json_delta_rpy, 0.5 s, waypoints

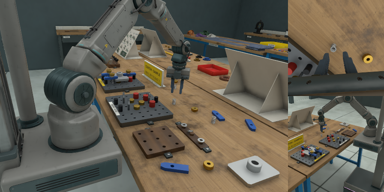R 591 235 78, 0 0 -100, 76 -65 0, 32. Base. Camera 9 -590 460, 40 83 -39, 91 -42 3

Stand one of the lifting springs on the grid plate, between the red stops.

{"arm": {"position": {"x": -4.4, "y": 7.8, "z": -8.9}, "rotation": {"roll": 0.4, "pitch": 0.0, "yaw": -0.2}}}
